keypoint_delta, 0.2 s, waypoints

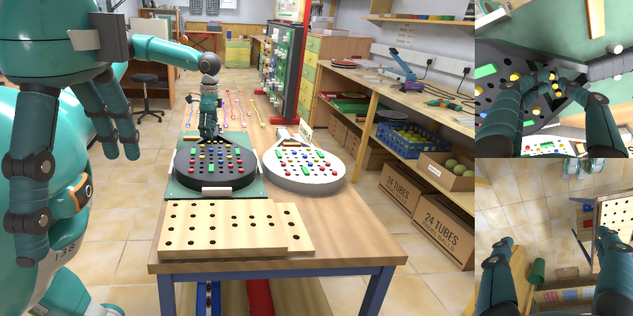R -123 136 221, 0 100 0, 4 0 100, 126, tips 0 -75 146, 12 74 147, -12 74 147. L -81 384 958, 0 100 0, 30 0 95, 11, tips 0 14 145, 12 -14 146, -12 -13 146. Base. Camera 445, 2 44 90, 100 -4 0

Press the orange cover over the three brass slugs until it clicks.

R500500500 L491483511502500520494500480t500510500i500490500m500489500
